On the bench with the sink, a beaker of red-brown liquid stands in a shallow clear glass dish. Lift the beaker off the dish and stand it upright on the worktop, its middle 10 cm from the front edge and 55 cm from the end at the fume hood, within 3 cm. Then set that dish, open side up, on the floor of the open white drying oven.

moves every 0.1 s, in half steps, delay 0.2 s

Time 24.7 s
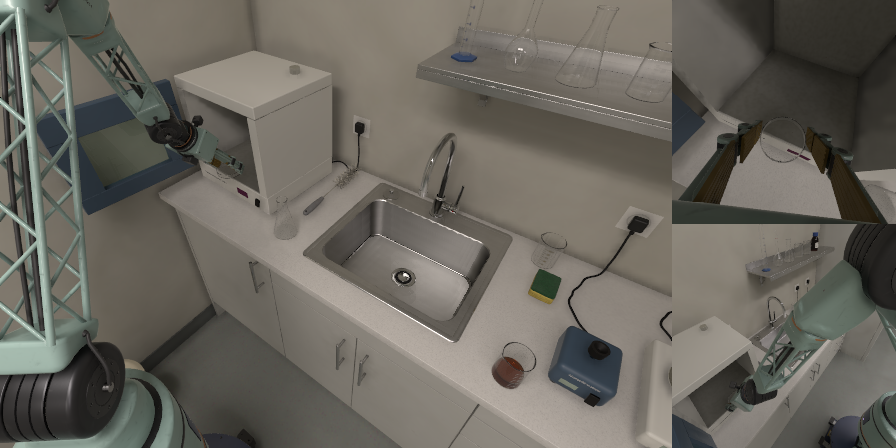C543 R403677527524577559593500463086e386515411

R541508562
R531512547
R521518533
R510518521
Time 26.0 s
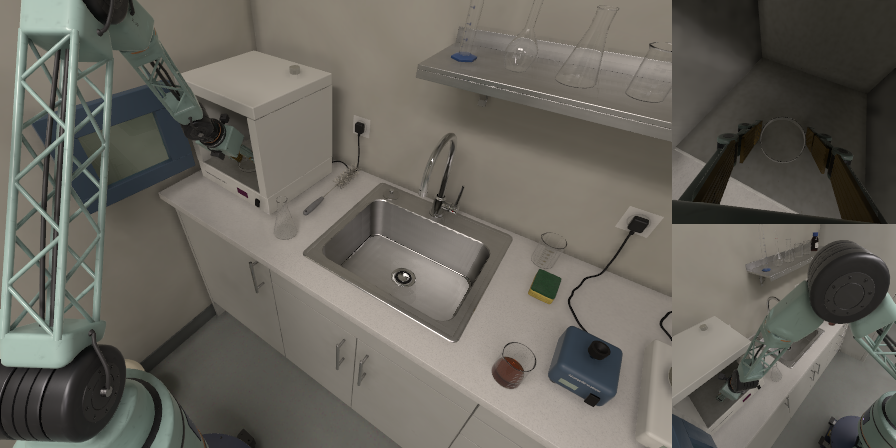C543 R415683544524577560593500463086e392524422

hold
hold
R499500497
R495494490
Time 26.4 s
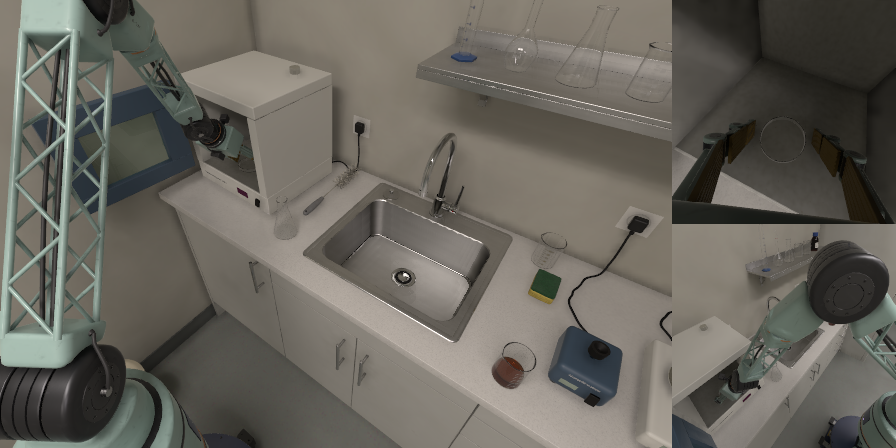C543 R415684544524577560593500463110e392524423

R491488477
R485480461
R478476445
R470472428
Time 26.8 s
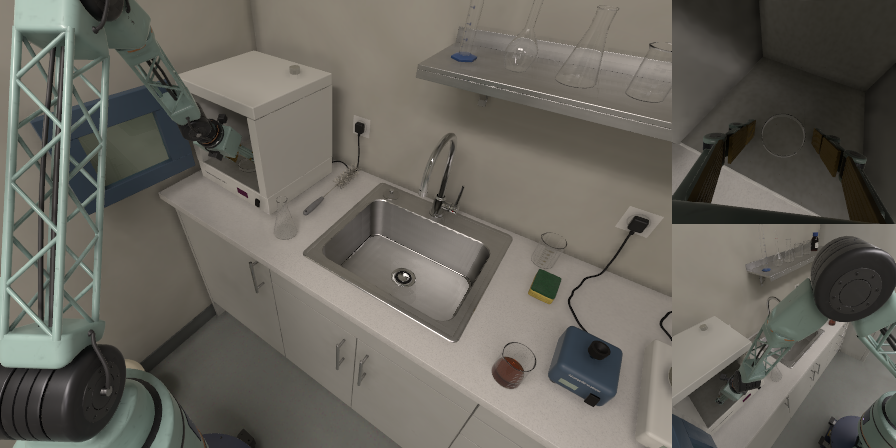C543 R413681540524576560593500463110e391521419

R468470417
R469464413
R469458413
R468452417
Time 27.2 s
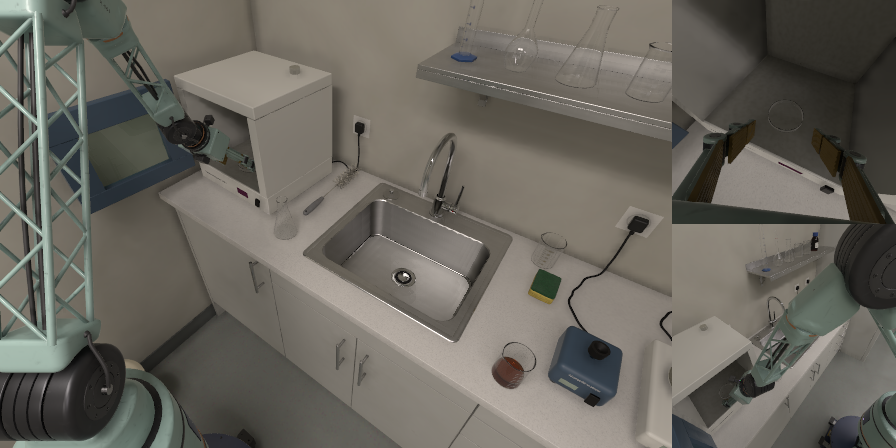C543 R406674523524576561593500463110e387511407

R470452421
R475456429
R479464441
R485476457
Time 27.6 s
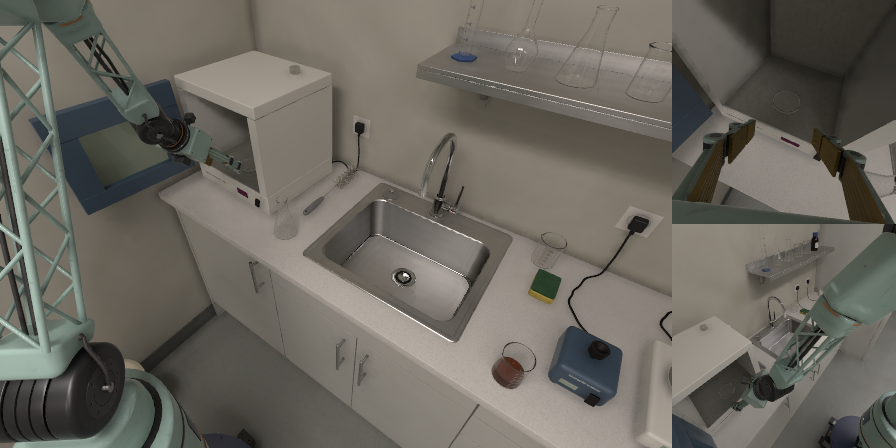C543 R400664507524576561593500463110e383501390

R491484470
R494492487
hold
R500502500
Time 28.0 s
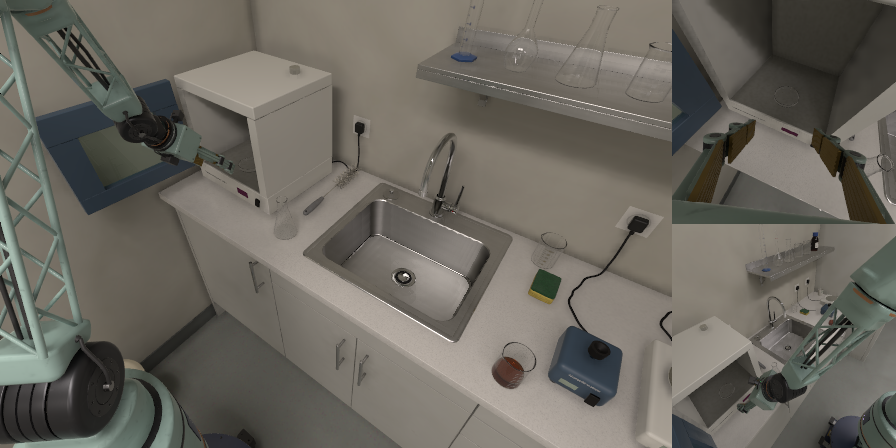C543 R397659500524576560593500463110e382497383

hold
hold
hold
hold
